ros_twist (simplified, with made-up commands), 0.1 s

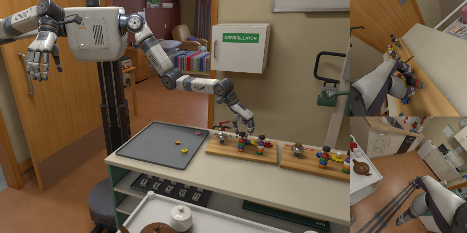R 624 20 448, 0 0 -100, 100 0 0, 96, tips 15 -12 123, 21 106 124, 4 106 125, -13 107 122, -28 104 102. L 426 737 118, 1 -1 -100, -45 -90 0, 28, tips 15 -26 124, 24 -68 125, 7 -69 125, -10 -42 58, -22 -41 51. Base. Camera 1474 485 640, -92 -5 -39, -4 100 -2

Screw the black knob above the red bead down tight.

right_twist: {linear: {x: 0.000, y: 0.000, z: 0.000}, angular: {x: 0.00, y: 0.00, z: 0.00}}
right_gripper: {position: 0.096}
right_thumb: {thumb_x: 0.000, thumb_y: 0.000, thumb_z: 0.000}
right_index: {index_x: 0.000, index_y: 0.000, index_z: 0.000}
right_middle: {middle_x: 0.000, middle_y: 0.000, middle_z: 0.000}
right_ring: {ring_x: 0.000, ring_y: 0.000, ring_z: 0.000}
right_little: {little_x: 0.000, little_y: 0.000, little_z: 0.000}
left_twist: {linear: {x: -0.001, y: 0.005, z: 0.003}, angular: {x: -0.01, y: 0.02, z: 1.79}}
left_gripper: {position: 0.028}
left_thumb: {thumb_x: -0.001, thumb_y: 0.011, thumb_z: 0.000}
left_index: {index_x: 0.000, index_y: 0.000, index_z: 0.000}
left_middle: {middle_x: 0.000, middle_y: 0.000, middle_z: 0.000}
left_ring: {ring_x: 0.000, ring_y: -0.004, ring_z: 0.024}
left_little: {little_x: 0.000, little_y: 0.000, little_z: 0.000}
cmd_vel: {linear: {x: 0.000, y: 0.000}, angular: {z: 0.00}}
